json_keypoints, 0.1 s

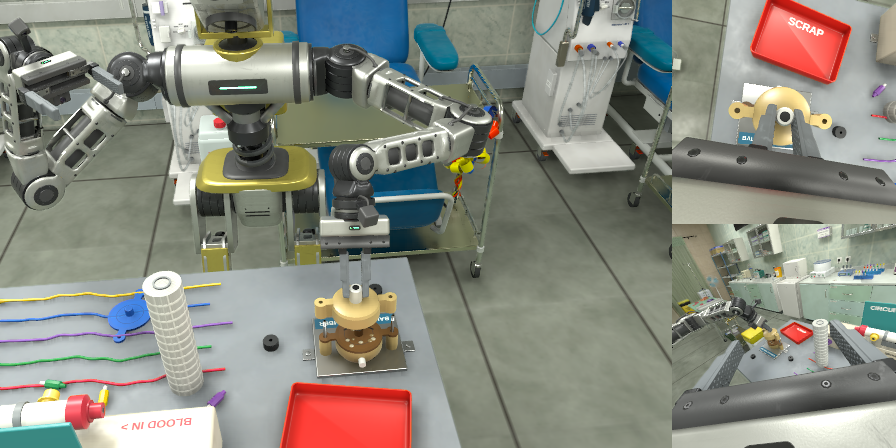R 327 -223 399, 65 75 -13, 75 -66 1, 110. L 535 213 142, 50 0 -87, -1 -100 0, 20. Camera 1296 166 867, -79 2 -61, 3 100 -2
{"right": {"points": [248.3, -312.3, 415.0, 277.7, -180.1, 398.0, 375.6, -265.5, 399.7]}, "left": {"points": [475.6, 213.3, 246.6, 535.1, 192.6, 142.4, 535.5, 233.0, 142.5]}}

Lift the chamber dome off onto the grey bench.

{"right": {"points": [247.9, -312.3, 415.0, 277.4, -180.1, 398.0, 375.3, -265.7, 399.7]}, "left": {"points": [441.2, 191.1, 255.6, 500.9, 180.6, 151.5, 501.1, 200.6, 151.5]}}
